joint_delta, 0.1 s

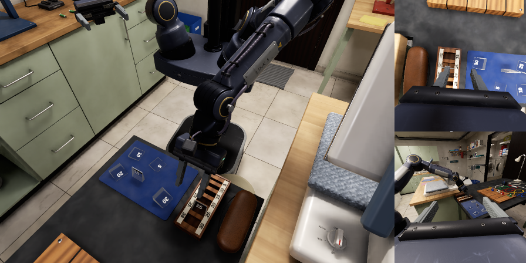R joints 35 -1 -2 126 70 81 44, 373 -207 290, 51 86 -7, 86 -51 1, 110. L joints 13 49 23 75 -53 39 23, 680 202 76, 47 -7 -88, -13 -99 1, 51. Torso joints 521. Camera 924 329 584, -61 -26 -75, -39 92 -1

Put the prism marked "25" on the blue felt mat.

L536498512488517501452500
